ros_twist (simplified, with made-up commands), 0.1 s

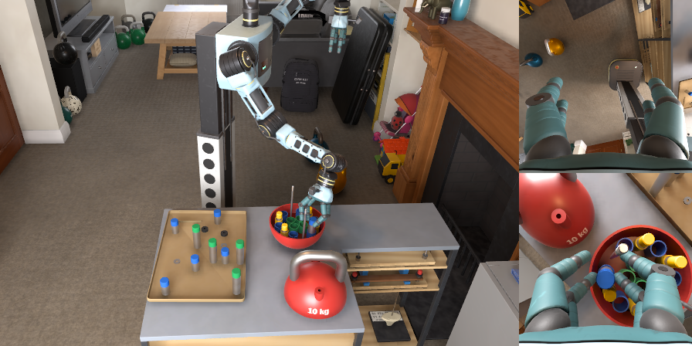R 435 -456 143, -19 -45 -87, -92 38 0, 38, tips 19 -27 131, 19 27 131, -19 20 132, -19 -20 133. L 367 272 546, 0 0 -100, 0 -100 0, 112, tips 19 66 131, 19 -66 131, -19 -66 131, -19 66 131. Base. Camera 601 -1674 1158, -24 80 -56, 95 30 2

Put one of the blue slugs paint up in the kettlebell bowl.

right_twist: {linear: {x: 0.000, y: -0.001, z: -0.056}, angular: {x: 0.00, y: 0.00, z: 0.00}}
right_gripper: {position: 0.038}
right_thumb: {thumb_x: 0.000, thumb_y: 0.000, thumb_z: 0.000}
right_index: {index_x: 0.000, index_y: 0.000, index_z: 0.000}
right_middle: {middle_x: 0.000, middle_y: 0.000, middle_z: 0.000}
right_ring: {ring_x: 0.000, ring_y: 0.000, ring_z: 0.000}
left_twist: {linear: {x: 0.000, y: 0.000, z: 0.000}, angular: {x: 0.00, y: 0.00, z: 0.00}}
left_gripper: {position: 0.112}
left_thumb: {thumb_x: 0.000, thumb_y: 0.000, thumb_z: 0.000}
left_index: {index_x: 0.000, index_y: 0.000, index_z: 0.000}
left_middle: {middle_x: 0.000, middle_y: 0.000, middle_z: 0.000}
left_ring: {ring_x: 0.000, ring_y: 0.000, ring_z: 0.000}
cmd_vel: {linear: {x: 0.000, y: 0.000}, angular: {z: 0.00}}
